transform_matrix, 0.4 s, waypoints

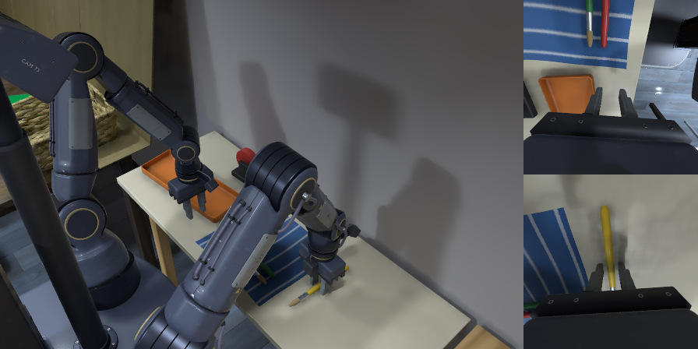R 467 -156 12, 0 0 -100, -6 -100 0, 27. L 352 200 72, 1 -1 -100, -100 0 -1, 30. Base. Camera -105 -652 1011, 48 59 -65, 77 -64 -2
right matrix: 0.998 -0.060 0.000 0.467 -0.060 -0.998 0.000 -0.156 0.000 0.000 -1.000 0.012; gripper: 0.027
left matrix: -0.004 -1.000 0.005 0.352 -1.000 0.004 -0.005 0.200 0.005 -0.005 -1.000 0.072; gripper: 0.030
base: 0.000 0.000 0.000

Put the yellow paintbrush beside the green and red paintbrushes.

right matrix: 0.998 -0.060 -0.001 0.467 -0.060 -0.998 0.001 -0.156 -0.001 -0.001 -1.000 0.011; gripper: 0.021
left matrix: -0.003 -1.000 0.004 0.352 -1.000 0.003 -0.001 0.199 0.001 -0.004 -1.000 0.072
